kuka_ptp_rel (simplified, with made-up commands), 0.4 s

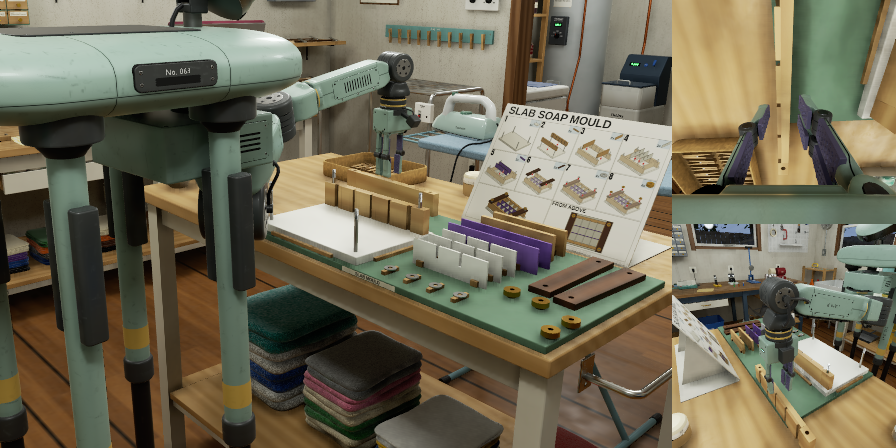R joints -42 105 84 55 81 103 84, 854 154 943, 0 1 -100, -99 14 0, 37. Torso joints 584. Base. Camera -531 -917 1354, 71 64 -31, 67 -74 1

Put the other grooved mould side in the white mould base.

PTP_REL {A1 -0.92, A2 -1.76, A3 0.66, A4 2.32, A5 0.67, A6 -1.82, A7 -1.02}
